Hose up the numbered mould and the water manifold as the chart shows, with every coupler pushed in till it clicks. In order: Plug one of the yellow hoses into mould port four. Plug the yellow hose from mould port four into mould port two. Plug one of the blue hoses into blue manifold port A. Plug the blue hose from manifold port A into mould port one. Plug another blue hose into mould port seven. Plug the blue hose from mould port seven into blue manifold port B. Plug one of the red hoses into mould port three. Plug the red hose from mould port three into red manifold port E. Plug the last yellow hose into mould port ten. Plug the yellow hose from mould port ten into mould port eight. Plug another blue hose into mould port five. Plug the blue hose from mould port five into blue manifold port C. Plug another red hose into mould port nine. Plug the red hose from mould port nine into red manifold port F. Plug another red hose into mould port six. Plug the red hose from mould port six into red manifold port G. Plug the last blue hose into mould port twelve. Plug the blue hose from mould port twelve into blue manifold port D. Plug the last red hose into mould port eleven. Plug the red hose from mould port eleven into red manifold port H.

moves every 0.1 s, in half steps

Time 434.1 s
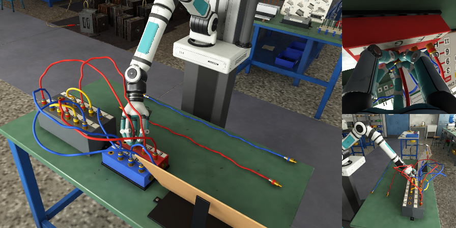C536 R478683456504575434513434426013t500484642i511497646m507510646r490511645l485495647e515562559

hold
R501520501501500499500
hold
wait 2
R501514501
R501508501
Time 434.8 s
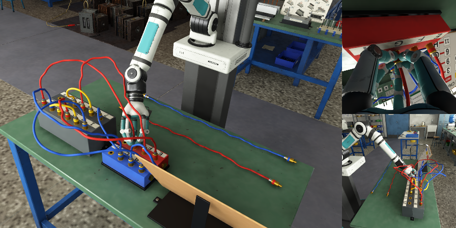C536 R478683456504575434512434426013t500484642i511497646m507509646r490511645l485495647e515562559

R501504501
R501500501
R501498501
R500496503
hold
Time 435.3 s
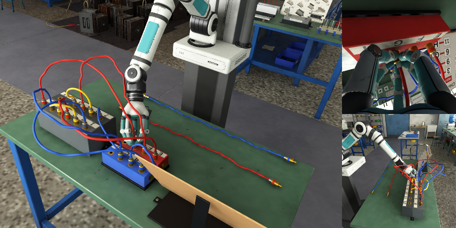C536 R478683456504576435512435425012t500484642i511496646m507509646r490511645l485494647e515561559

hold
Rt500518489i467511471m479472470r521474474l536513470
Rt500509496i482506486m488485486r512486488l521508485
Rt500497502i503499498m501503498r500502499l501501497
Rt500493504i511497501m506510501r496509502l493499500
Rt500492504i512497501m507511501r496510502l492499500
Rt500493504i511497502r496509502l493499500
Ri504499501m503504501r497506501l497499500
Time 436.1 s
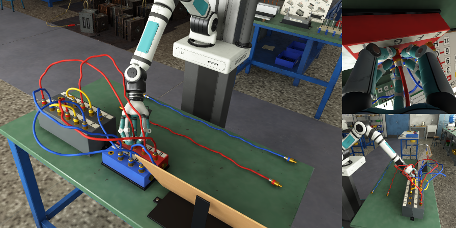C536 R478682456504575434512434425031t500476647i522493646m514519646r486519647l478493647e515561559

Rt500499500m500501500
Rl501500500
Ri499500500
Rt500499500m500499500r500499500
hold
Rr501498500
R501486504t500495501i504499500m502503500r498502500l496499500
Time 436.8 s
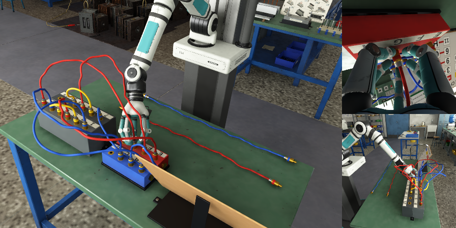C536 R478682456504575434512434426033t500476646i523493647m514519647r485521647l478493646e515561559

R501462504t500493500i505499499m503504500r497503499l495498500
R498448518t500495500i505499500r497504500
R496450545t500499500r498503500
R503462572i501499500r499501500
R521474591t500501500r501499500
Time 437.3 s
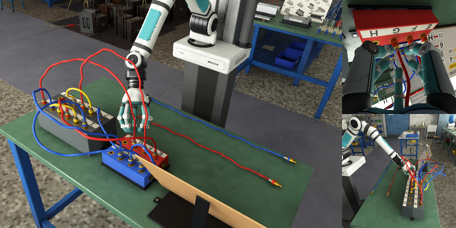C536 R478671464504575434512434426043t500471647i528491647m517523647r482525647l473491646e518552568

R545486601
R564492606
R566498608503498503500
R561502614507494507500
R539510621515484513500
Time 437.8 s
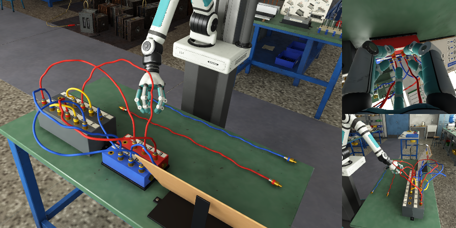C536 R493669493503576436515436425042t500471647i527491646m517523647r483524647l473491646e528538584

R509520625529474522500
R488524620534470526500
R480522609532470525500
R480522600532470522500
R479522596534470520500
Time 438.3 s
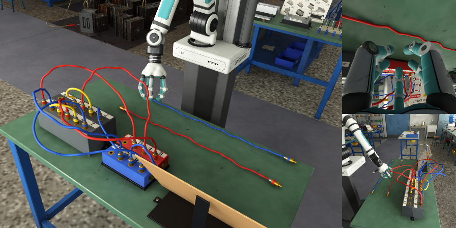C536 R492674523499591459546464419042t500471647i527491646m517523647r483523647l473491646e532533595

R480524594534470517500
R480522594532470516500
R479524602534468515500
R477526609537464515500
R476528610539464512500
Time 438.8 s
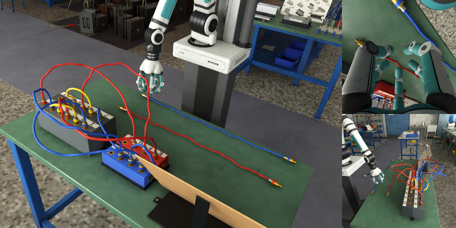C536 R487680551494599487573495431042t500471647i527491646m517523647r483523647l473491646e532533599

R477534606539464509500
R482542576528474506500
R491546542515486504500
R497532517
R500512506
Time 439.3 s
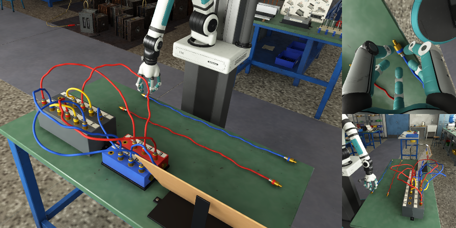C536 R483690568490599506584511448042t500471647i527491646m517523647r483523647l473491646e525536594

R500502503501500501500
hold
hold
hold
hold
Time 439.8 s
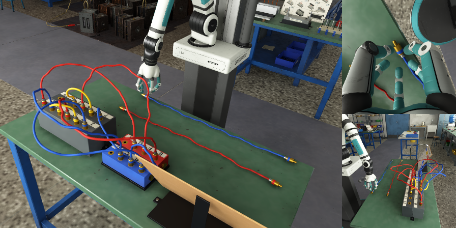C536 R483691568490599506584512448042t500471647i527491646m517523647r483523647l473491646e524536594

R499500501
hold
hold
hold
R501518504500512500500
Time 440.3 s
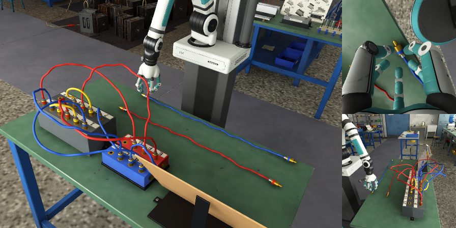C536 R483691568490599507584512447042t500471647i527491646m517523647r483523647l473491646e524536594

R501534507500522500500
R500532506500516500500
R500520503
R500514503
R500512503
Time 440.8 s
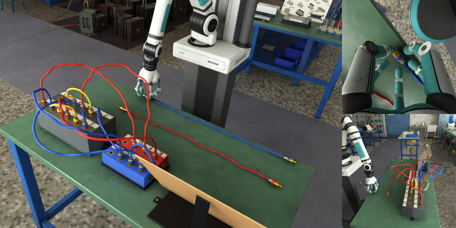C536 R483698569490599508578512439042t500471647i527491646m517523647r483523647l473491646e518540589

R499510504
R499508504
R499508504
R499506504
hold
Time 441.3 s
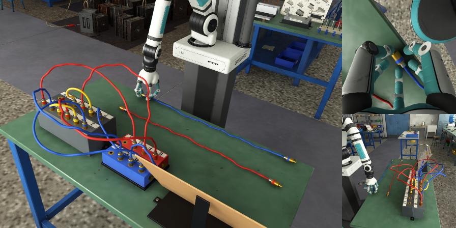C536 R482699569490599508578512439042t500471647i527491646m517523647r483523647l473491646e517541588

R500504503
hold
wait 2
Rt500501500i499501500m499499500r501499500l501501500
Rt500505500i496502500m497496500r503496500l504502500
hold
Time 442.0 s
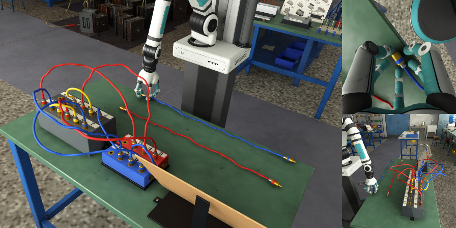C536 R482699569490599508578513439039t500472647i526491646m516522647r484522647l474492646e516541588

Rt500505500i496501500m497496500r503496500l504501500
Rt500505500i496501500m497496500r503496500l505501500
R503504503501500501500t500505500i496501500m497496500r503496500
R504502501507500510500t500505500i496501500m497496500r503496500l505501500
R506500500512500516500t500506500i495501500m500500499r500499500l505502500
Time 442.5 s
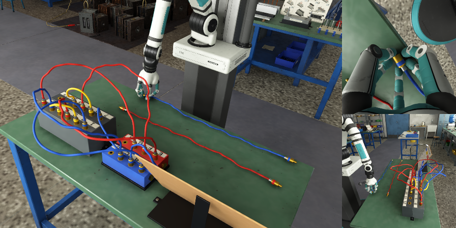C536 R482699569487599510578516440028t500478647i521493647m513518647r487518647l480493647e517541587

R507500499518500521500t500501499i495502500m500500499l505502500
R506500500519500526500i495502500l505502500
R506500500521500530500i495502500l505502500
R507500499525500534500i495502500l505502500
R506500497529500539500t500503499i497501498m498498499r503497498l503501498
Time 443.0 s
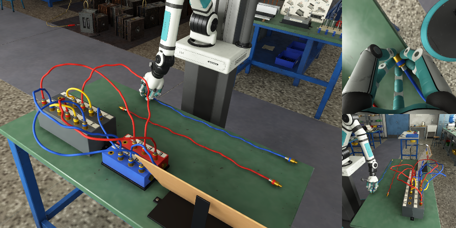C536 R483699569464589528570546446028t500478647i515495648m514518647r487517647l485495648e523545575

R506500497532500541500m497497498l503501497
R507500496532500541500
R507498496531500540500
R507496499531500540500m498498499
R506492500531500540500
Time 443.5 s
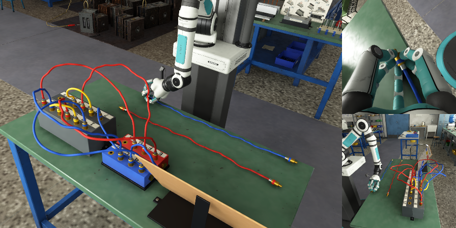C536 R484697568435558550545582465024t500481646i515495646m513517646r487516646l486496646e530560553

R506490500531500537500
R504492501519500523500
R500498503506500509500
hold
hold
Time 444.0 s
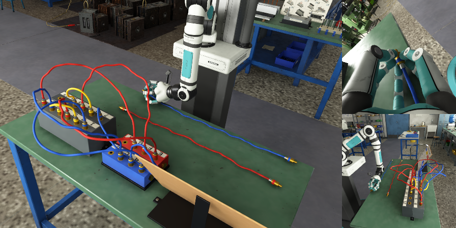C536 R484695567427538557530593477024t500481646i514495646m513516646r488515646l487496646e534570544

hold
hold
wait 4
Rt500502499i496501498m497497498r503497498l503501498
Rt500505498i492503496m494493496r506493496l508503496
Rt500508496i487504493m491489493r509489493l513504493
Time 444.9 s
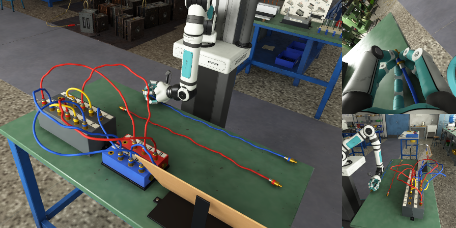C536 R484695567427538557530593477020t500484645i513495645m512515645r488514645l488496645e534570544

Rt500507496i487505492m491489493r509489493l513504493
hold
Rl512505492
R500496503499500499500
R500470503487502493500t500502499
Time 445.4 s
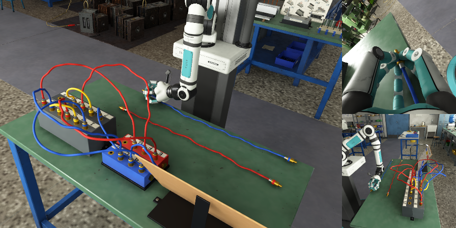C536 R484694567427539556531592476016t500487643i513495645m512514645r489513645l488495645e534569545

R497444503473502487500
R484434501465504481500
R470436495462504478500
R451444487461506477500
R432454479458508474500
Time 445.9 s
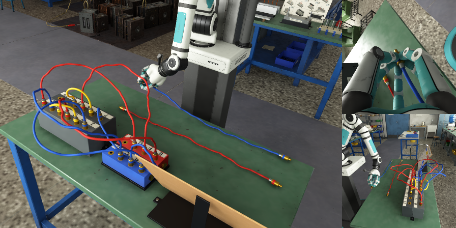C536 R477679565440569541545571446016t500487643i513495645m512514645r489513645l488495645e533543573

R418462473457510472500r509492494
R411466472457510472500
R411470472459510473500
R414472475464510474500
R418474476465510475500m490491493r509491493
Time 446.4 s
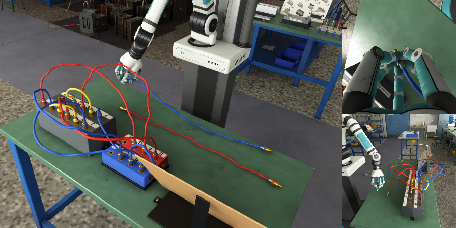C536 R454671556464592515551533421016t500487643i513494645m513514645r489513645l488496645e527535593

R424476476466508477500
R428478478468508475500
R425478478469510474500
R420478475468510470500
R416476473465510467500m490492493l512504493
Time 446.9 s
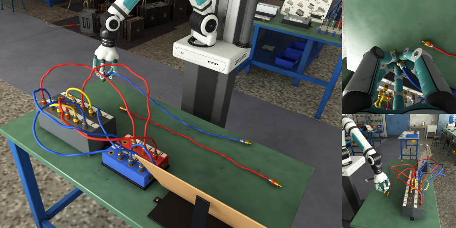C536 R433665548489599489547495412016t500487643i513494645m513514645r489513645l488496645e515539596

R411474472464512466500r508491493
R410474468464512466500i487507492
R411478463467510466500
R414482458472510468500
R422490448479508476500t500503498i487506492m491491493
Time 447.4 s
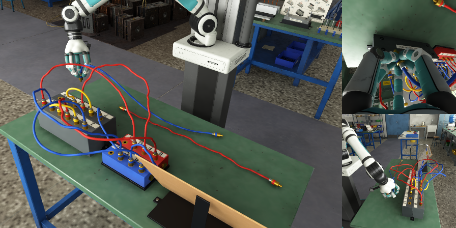C536 R409659537515591461530458414016t500487643i513494646m512514645r489513645l488495645e491557595

R430496437486504486500
R442500431493502493500l512505493
R453502431r508491494
R461504437
R468504450
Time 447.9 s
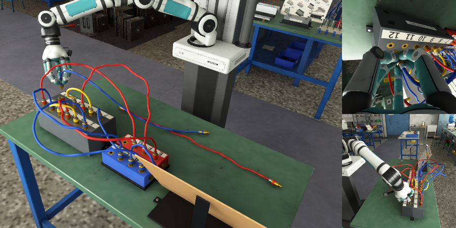C536 R394659519520588458527453416016t500487643i513494646m513513645r489513645l488496645e476582586

R485502473
hold
hold
R506498503497502500500
hold
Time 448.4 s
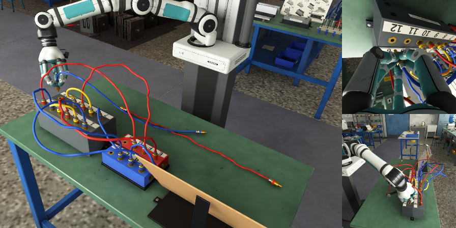C536 R392659517519588456526452416016t500487643i513494646m513513645r489513645l488496645e475588585

hold
hold
R508510503500500497500
R508522503499500496500
R508530506497500494500
R508528506497500494500
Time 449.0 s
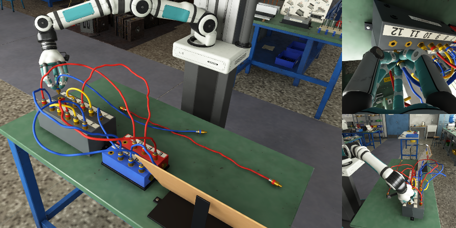C536 R393664517522587456525451416016t500487643i513494646m513513645r489513645l488496645e473591585

R508520503
R508514503
R508510503
R507508502
R507510502
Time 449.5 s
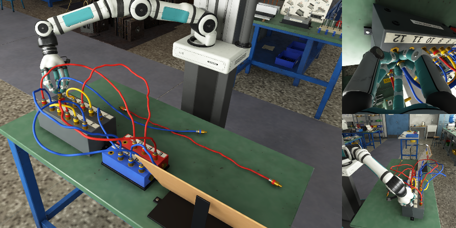C536 R393668517523586455524450417016t500487643i513494646m513513645r489513645l488496645e473594585

R506510503501498499500
R506508503
R508506503500500500500
hold
hold
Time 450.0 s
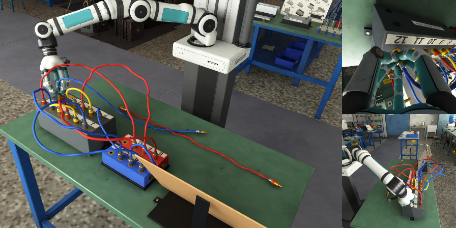C536 R393669517523586455525450417016t500488643i513494646m513514645r489513645l488496645e472596584

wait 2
Rt500506497i483507489m488487491r511487491l516506490
R507506504t500514491i472510478m481478481r518478480l527509479
R507510504t500520486i466513469m477472472r522472472l534511470
R508512503i465513468m476472471r522472471l534511469
R507514502
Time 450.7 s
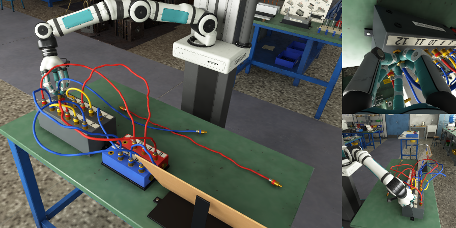C536 R392670517523586455524450417013t500490642i512495645m513513645r490512644l489497644e472596584

R507518502
R508524503
R510526502
R510526502501500499500
hold
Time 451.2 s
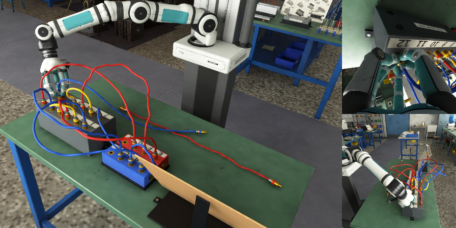C536 R392672517523586455525450417013t500491641i512495645m513513645r490512644l490497644e472598584

hold
R510512502
R510508502
R510504502
R508500503
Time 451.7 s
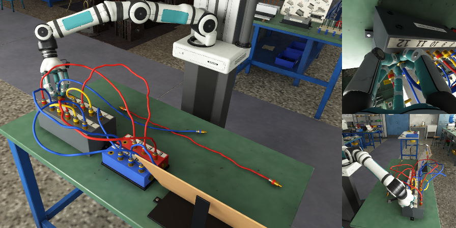C536 R392671517524587456524451416013t500491641i512495645m513513645r490512644l489497644e472598584

R508498503
R508496503
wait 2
Rt500515489i469512473m478474475r520475475l530510474
Rt500504496i484507487m486486488r512486488l516505488
Rt500491503i503501499m496500499r501501499l496498499
Rt500487505i511498502m501506502r497507502l489496502
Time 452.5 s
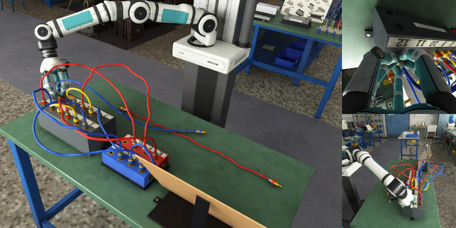C536 R393671517524587456524451416015t500488642i513494645m513513645r489512645l488496644e472597584

R508498503t500486505i512499502m501507502r497509502l488496502
Rt500492503m501507502r497508502l490497503
Rt500497501i503499501m501505501r498503501l496499501
hold
Ri499500500r500499500
